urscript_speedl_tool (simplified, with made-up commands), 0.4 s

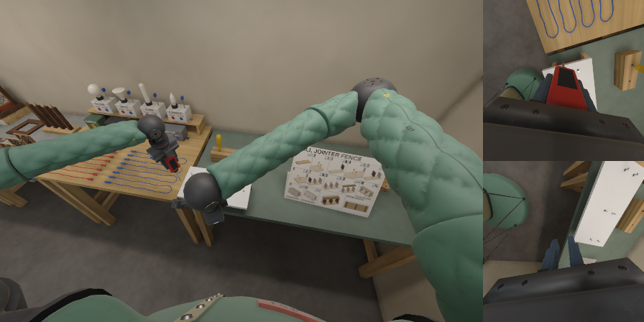R -84 556 283, 1 97 26, -33 -24 91, 18. L -309 597 534, 2 100 9, 63 -8 77, 42. Base. Camera 869, 0 74 67, 100 0 0

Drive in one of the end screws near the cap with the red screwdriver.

right: speedl(in_tool([0.001, 0.000, 0.000, 0.00, 0.00, 0.00]), a=5)
right: rq_move(213)
left: speedl(in_tool([-0.001, 0.000, 0.010, 0.00, 0.00, 0.00]), a=5)
left: rq_move(180)
set_base([0.000, 0.000, 0.000])
